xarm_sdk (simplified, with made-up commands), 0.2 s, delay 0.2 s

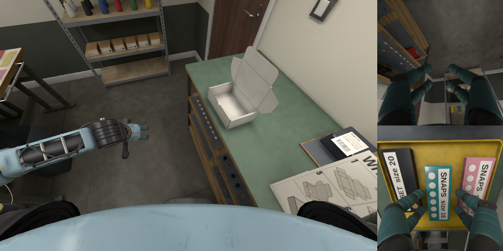R 176 -721 896, 0 0 -100, 32 -95 0, 57, tips 19 -37 131, 19 36 131, -19 36 131, -19 -36 131. L 413 216 930, 50 -2 -86, 4 100 0, 30, tips 18 23 131, 19 -23 131, -19 -23 131, -19 23 131. Base. Head 0 58. Camera 120 -2 1455, 53 0 -85, 0 -100 0
right.set_servo_cartesian([175.5, -721.3, 895.8, -179.8, -0.2, 18.4])
right.set_gripper_position(431)
right.move_thumb(18.9, -36.8, 131.0)
right.move_index(18.6, 36.1, 131.4)
right.move_middle(-18.6, 36.0, 131.1)
right.move_ring(-18.6, -36.3, 131.0)
left.set_servo_cartesian([413.4, 215.7, 929.7, 180.0, 30.3, 177.8])
left.set_gripper_position(227)
left.move_thumb(18.4, 22.9, 130.9)
left.move_index(18.6, -23.1, 130.7)
left.move_middle(-18.6, -23.4, 130.9)
left.move_ring(-18.6, 23.4, 130.8)
base.move(0.0, 0.0, 0.0)
head.move(0.0, 58.1)

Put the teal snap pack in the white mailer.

right.set_servo_cartesian([175.1, -721.9, 873.0, -180.1, -0.2, 18.4])
right.set_gripper_position(433)
right.move_thumb(18.9, -36.9, 131.1)
right.move_index(18.6, 36.4, 131.4)
right.move_middle(-18.6, 36.3, 131.1)
right.move_ring(-18.6, -36.9, 130.9)
left.set_servo_cartesian([413.3, 216.2, 929.6, 180.1, 30.3, 177.9])
left.move_thumb(18.5, 22.6, 131.2)
left.move_index(18.6, -22.8, 130.5)
left.move_middle(-18.6, -23.5, 130.9)
left.move_ring(-18.6, 23.5, 130.7)
head.move(0.1, 58.0)
